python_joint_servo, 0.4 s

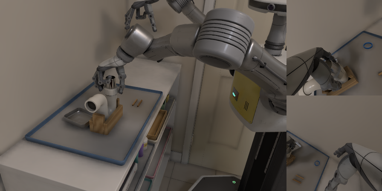R joints 114 69 -64 99 -93 109 -104, 538 -201 333, 0 0 -100, 91 -42 0, 104, tips 9 -10 133, 26 112 135, 7 113 135, -11 43 72. L joints 117 49 -102 111 78 -52 74, 657 5 144, -1 1 -100, -93 36 1, 64, tips 12 -11 134, 26 -91 136, 7 -91 136, -11 -43 71. Torso joints 572. Camera 604 825 539, -8 -88 -46, -100 7 4
right.servo_j([1.982, 1.197, -1.114, 1.728, -1.631, 1.905, -1.823])
right.gripper.move(0.104)
right.move_thumb(0.009, -0.010, 0.133)
right.move_index(0.026, 0.112, 0.135)
right.move_middle(0.007, 0.113, 0.135)
right.move_ring(-0.011, 0.043, 0.072)
left.servo_j([2.038, 0.852, -1.775, 1.940, 1.364, -0.904, 1.288])
left.gripper.move(0.064)
left.move_thumb(0.012, -0.011, 0.134)
left.move_index(0.026, -0.091, 0.136)
left.move_middle(0.007, -0.091, 0.136)
left.move_ring(-0.011, -0.043, 0.071)
torso.move(0.572)

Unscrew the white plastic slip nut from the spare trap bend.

right.servo_j([1.983, 1.195, -1.114, 1.725, -1.632, 1.906, -1.824])
left.servo_j([1.798, 0.882, -1.434, 1.726, 1.896, -0.871, 0.029])
left.move_index(0.026, -0.092, 0.136)
left.move_ring(-0.011, -0.043, 0.072)
